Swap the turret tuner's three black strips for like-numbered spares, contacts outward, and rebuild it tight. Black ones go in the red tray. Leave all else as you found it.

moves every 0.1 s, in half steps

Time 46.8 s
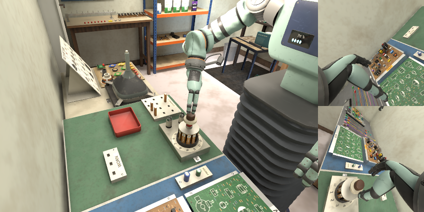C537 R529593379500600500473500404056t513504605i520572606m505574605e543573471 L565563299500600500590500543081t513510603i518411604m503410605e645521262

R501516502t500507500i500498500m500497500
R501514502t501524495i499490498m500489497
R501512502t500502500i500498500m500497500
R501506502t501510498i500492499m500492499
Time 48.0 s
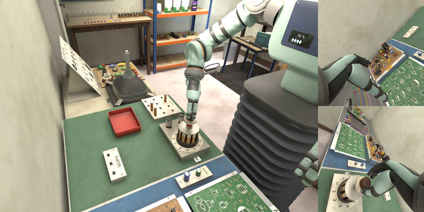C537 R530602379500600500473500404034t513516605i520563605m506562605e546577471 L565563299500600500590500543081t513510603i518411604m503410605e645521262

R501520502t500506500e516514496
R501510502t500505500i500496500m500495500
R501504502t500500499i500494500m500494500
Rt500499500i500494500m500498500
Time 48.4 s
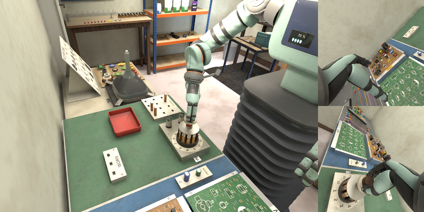C537 R529604379500600500473500404025t513519604i520557606m506558606e549579471 L565563299500600500590500543081t513510603i518411604m503410605e645521262

Ri500494500m500499499
Rt501506499i499498499m500496498
Rt502518495i499493497m499491496
Rt503527491i498489496m499487495
Rt502521493i499491497m500489496
hold
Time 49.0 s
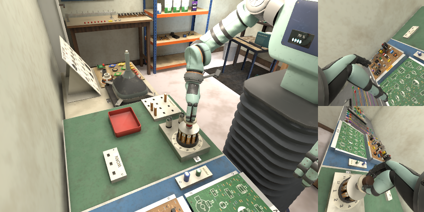C537 R529604379500600500473500404022t513521604i520555605m506556605e549579471 L565563299500600500590500543081t513510603i518411604m503410605e646521262

Rt501520494i498490497
hold
R503494501
R503490501
R503484501t502521493
R503480501t502524491i499488496m499487495
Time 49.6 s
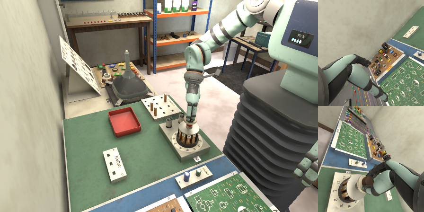C537 R529604379500600500473500404022t513521604i520556605m506557605e548579471 L565563299500600500590500543081t513510603i518411604m503410605e646521262

R503476501t503527490i498486496m499485494
R503480501t502520494i499490497m499489496
R501484502
R499486503i499491497
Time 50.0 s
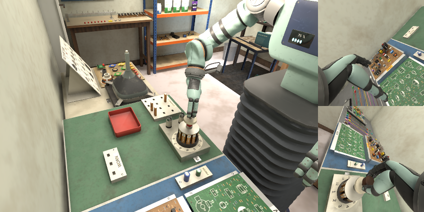C537 R530600379500600500473500404021t513521604i520554605m505556605e546577471 L565563299500600500590500543081t513510603i518411604m503410605e646521262

hold
R501494502
R503496501
hold
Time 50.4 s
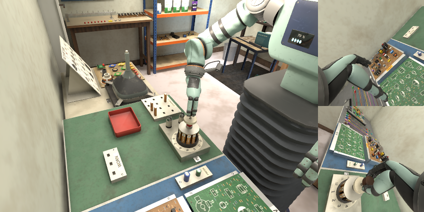C537 R529599379500600500473500404021t513521604i520554605m505556605e546576471 L565563299500600500590500543081t513510603i518411604m503410605e646521262

hold
hold
R481486498t501517495i498493498m500491497
R458476492t501515496i499494498m500492497
R429482485t501513497i499495499m500493498
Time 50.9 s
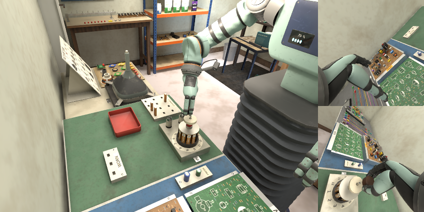C537 R525597378500600500473500404022t512521604i520555605m505556605e543574470 L565563299500600500590500543081t513510603i518411604m503410605e645521262

R407494480e472484463
R392504477t501514496e474488453
R387514477t501515496i499494498m500492497e474488446
R394536478
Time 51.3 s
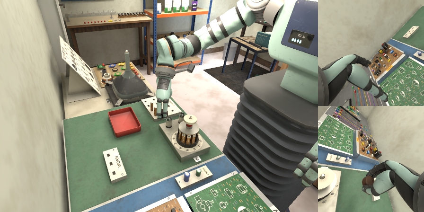C537 R502598373501600500474501404022t512521604i520555605m506557606e537571460 L565563299500600500590500543081t513510603i518411604m503410605e645521262

R404558479
R420580485t502514496
R441596490
R464602496
